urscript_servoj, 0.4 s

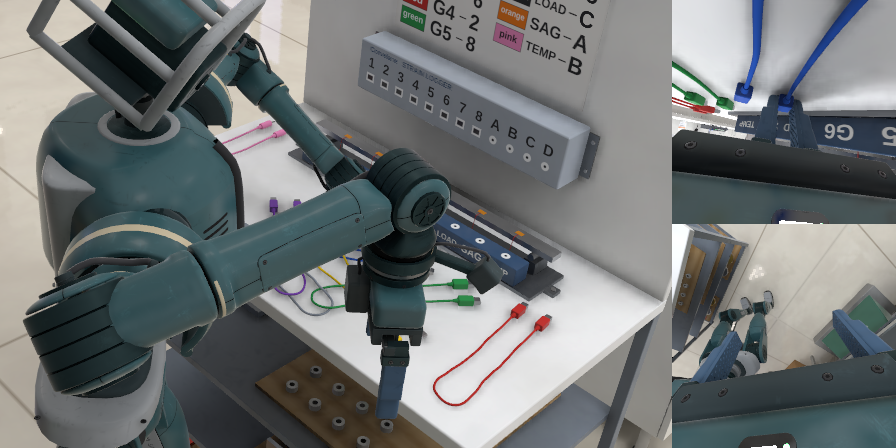R joints 7 123 20 109 -49 102 -153, 312 -366 412, 0 0 -100, 0 -100 0, 110. L joints 58 77 -94 107 -164 29 -106, 490 382 16, 72 -4 -70, 6 100 0, 15. Torso joints 486. Base. Camera 171 -1109 1090, 9 82 -56, 100 -5 8
servoj([0.1292, 2.1425, 0.3472, 1.9050, -0.8587, 1.7789, -2.6651]) # right
rq_move(0) # right
servoj([1.0095, 1.3383, -1.6431, 1.8744, -2.8538, 0.5130, -1.8436]) # left
rq_move(221) # left
set_torso([0.486])
set_base([0.000, 0.000, 0.0000])

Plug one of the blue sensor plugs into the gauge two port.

servoj([1.0746, 1.3953, -1.6357, 1.9497, -2.7248, 0.5693, -1.9393]) # left
rq_move(255) # left
set_base([0.000, 0.000, 0.0001])
